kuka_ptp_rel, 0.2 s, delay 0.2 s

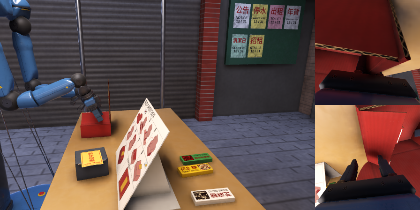R joints -7 2 109 5 -86 6, 528 -139 123, 40 14 -90, -6 99 13, 60. L joints -18 -1 93 -12 -60 22, 533 109 28, 56 1 -83, -2 100 0, 13. Torso joints 721. Base. Camera 607 -1351 502, 19 95 -26, 98 -19 1

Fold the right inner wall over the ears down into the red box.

R: PTP_REL {A1 1.72, A2 -0.23, A3 -3.04, A4 4.74, A5 2.90, A6 -3.25}
R: GRIP(47.3)
L: PTP_REL {A1 -0.05, A2 0.04, A3 -0.05, A4 -0.05, A5 -0.02, A6 0.05}
L: GRIP(0.2)
